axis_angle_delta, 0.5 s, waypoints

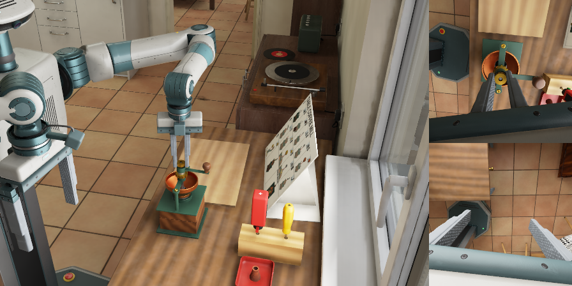R 448 -358 461, 0 0 -100, 0 -100 0, 128. L 459 199 236, 0 0 -100, 91 41 0, 24. Base. Camera 987 -892 1080, -30 79 -54, 93 36 1

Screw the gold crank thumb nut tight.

right position: 0.1 0.0 0.0
left position: 0.1 0.0 -0.1; rotation: 0.04 -0.80 0.60 0.1; gripper: 3.6
base: 0.0 0.0 0.0
